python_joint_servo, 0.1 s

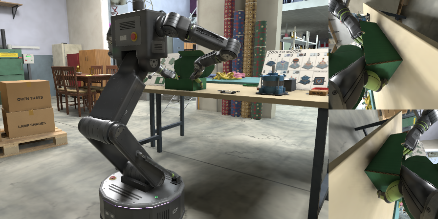R joints 56 49 -87 114 25 -34 -13, 473 -104 801, 66 -9 -75, 8 100 -4, 26, tips 15 26 124, 21 68 125, 4 67 125, -12 68 121, -28 70 109. L joints 60 52 -92 111 30 -26 -18, 487 124 802, 68 5 -73, -3 100 4, 3, tips 13 -34 124, 21 -51 125, 5 -52 124, -12 -53 122, -28 -52 109. Torso joints 397. Base. Camera -1024 -1040 968, 75 63 -18, 64 -77 -1
right.servo_j([0.969, 0.862, -1.518, 1.983, 0.445, -0.600, -0.221])
right.gripper.move(0.026)
right.move_thumb(0.015, 0.026, 0.124)
right.move_index(0.021, 0.068, 0.125)
right.move_middle(0.004, 0.067, 0.125)
right.move_ring(-0.012, 0.068, 0.121)
right.move_little(-0.028, 0.070, 0.109)
left.servo_j([1.048, 0.911, -1.599, 1.931, 0.524, -0.456, -0.310])
left.gripper.move(0.003)
left.move_thumb(0.013, -0.034, 0.124)
left.move_index(0.021, -0.051, 0.125)
left.move_middle(0.005, -0.052, 0.124)
left.move_ring(-0.012, -0.053, 0.122)
left.move_little(-0.028, -0.052, 0.109)
torso.move(0.397)
base.move(0.000, 0.000, 0.000)

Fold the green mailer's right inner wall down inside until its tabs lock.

right.servo_j([0.896, 0.864, -1.488, 1.973, 0.323, -0.582, -0.191])
right.gripper.move(0.019)
right.move_thumb(0.016, 0.034, 0.123)
right.move_index(0.021, 0.065, 0.125)
right.move_middle(0.004, 0.065, 0.125)
right.move_ring(-0.012, 0.063, 0.121)
right.move_little(-0.028, 0.065, 0.109)
left.servo_j([0.991, 0.906, -1.571, 1.911, 0.445, -0.443, -0.286])
left.gripper.move(0.000)
left.move_thumb(0.020, -0.073, 0.102)
left.move_index(0.019, -0.031, 0.114)
left.move_middle(0.005, -0.043, 0.119)
left.move_ring(-0.012, -0.048, 0.120)
left.move_little(-0.028, -0.051, 0.109)
torso.move(0.396)
